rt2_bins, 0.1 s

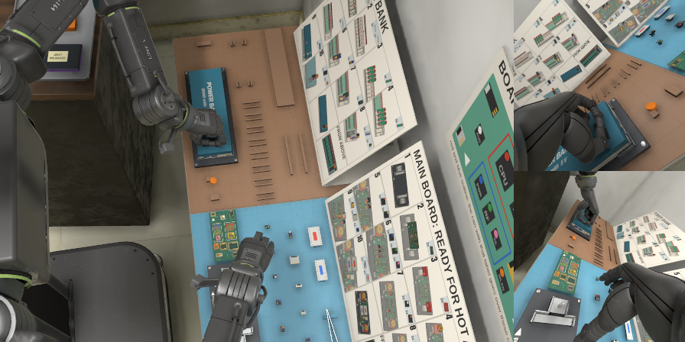R 463 -93 932, 0 1 -100, 42 91 1, 81, tips 13 -10 103, 18 89 104, 3 90 105, -10 90 102, -24 88 86. L 426 206 884, 0 0 -100, -100 0 0, 0, tips 15 -34 89, 18 -41 90, 5 -37 54, -8 -33 49, -18 -34 44. Base. Camera 417 -417 2140, 7 39 -92, 99 -16 1

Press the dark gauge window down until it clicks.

0 128 128 128 128 128 128 0 128 128 128 128 128 128 128 128 128 128 128 128 128 128 128 128 125 132 128 128 114 255 128 128 128 128 128 128 128 127 127 127 127 127 128 127 127 128 128 128
